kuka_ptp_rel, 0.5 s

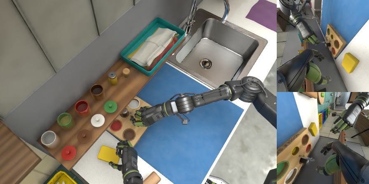R joints 77 28 -79 86 55 -34 -40, 654 -10 150, 82 0 -58, 1 100 0, 47, tips 15 16 125, 24 77 125, 6 78 125, -10 40 66, -21 39 60. L joints 104 53 -113 105 51 -24 -14, 610 187 165, 77 18 -61, -22 97 0, 65, tips 15 -7 125, 24 -86 126, 7 -86 125, -10 -40 66, -21 -39 59. Torso joints 476. Base. Camera 427 283 1038, 29 -38 -88, -79 -61 0

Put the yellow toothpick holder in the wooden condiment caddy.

R: PTP_REL {A1 2.75, A2 0.49, A3 2.87, A4 5.03, A5 -4.74, A6 -6.92, A7 6.83}
R: GRIP(47.0)
L: GRIP(64.6)
